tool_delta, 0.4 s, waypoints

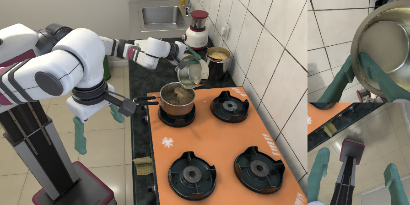R -123 419 331, 0 100 0, -63 0 -77, 100. L 182 555 830, 85 45 27, -36 88 -31, 2. Camera 834, 0 70 71, 100 0 0

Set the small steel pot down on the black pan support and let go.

R500500500500500500500 L500500499500500500498
